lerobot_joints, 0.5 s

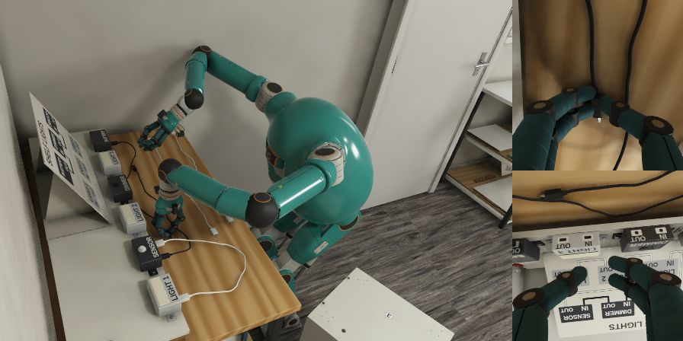R joints 121 78 -84 128 49 -65 -5, 595 -149 152, 77 15 -62, -14 99 5, 24, tips 0 -21 146, 12 20 147, -12 20 147. L joints 109 59 -74 92 91 -86 72, 566 162 16, 2 -1 -100, -96 -27 -2, 3, tips 0 10 143, 12 -11 146, -12 -10 146. Torso joints 358. Base. Camera 764 1151 985, -35 -74 -57, -93 34 13
{"right_j1.pos": 121.4, "right_j2.pos": 78.3, "right_j3.pos": -84.5, "right_j4.pos": 127.8, "right_j5.pos": 48.7, "right_j6.pos": -64.5, "right_j7.pos": -5.0, "right_grip.pos": 19, "right_thumb_x.pos": 0.0, "right_thumb_y.pos": -20.8, "right_thumb_z.pos": 145.7, "right_index_x.pos": 11.5, "right_index_y.pos": 20.0, "right_index_z.pos": 146.6, "right_middle_x.pos": -11.5, "right_middle_y.pos": 19.9, "right_middle_z.pos": 146.6, "left_j1.pos": 108.6, "left_j2.pos": 59.4, "left_j3.pos": -74.4, "left_j4.pos": 91.7, "left_j5.pos": 91.1, "left_j6.pos": -86.1, "left_j7.pos": 72.4, "left_grip.pos": 2, "left_thumb_x.pos": 0.0, "left_thumb_y.pos": 9.7, "left_thumb_z.pos": 143.2, "left_index_x.pos": 11.5, "left_index_y.pos": -10.5, "left_index_z.pos": 146.1, "left_middle_x.pos": -11.5, "left_middle_y.pos": -10.4, "left_middle_z.pos": 146.2, "t1.pos": 358.1, "forward.pos": 0.0, "left.pos": 0.0, "turn_left.pos": 0.0}

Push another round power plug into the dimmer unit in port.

{"right_j1.pos": 121.4, "right_j2.pos": 78.3, "right_j3.pos": -84.5, "right_j4.pos": 127.8, "right_j5.pos": 48.7, "right_j6.pos": -64.5, "right_j7.pos": -5.0, "right_grip.pos": 19, "right_thumb_x.pos": 0.0, "right_thumb_y.pos": -21.2, "right_thumb_z.pos": 145.5, "right_index_x.pos": 11.5, "right_index_y.pos": 20.5, "right_index_z.pos": 146.6, "right_middle_x.pos": -11.5, "right_middle_y.pos": 19.5, "right_middle_z.pos": 146.5, "left_j1.pos": 111.8, "left_j2.pos": 61.4, "left_j3.pos": -72.0, "left_j4.pos": 93.6, "left_j5.pos": 94.1, "left_j6.pos": -90.5, "left_j7.pos": 73.3, "left_grip.pos": 0, "left_thumb_x.pos": 0.0, "left_thumb_y.pos": -28.4, "left_thumb_z.pos": 113.2, "left_index_x.pos": 11.5, "left_index_y.pos": 24.8, "left_index_z.pos": 123.5, "left_middle_x.pos": -11.5, "left_middle_y.pos": 23.8, "left_middle_z.pos": 124.3, "t1.pos": 358.1, "forward.pos": 0.2, "left.pos": 0.0, "turn_left.pos": 0.0}
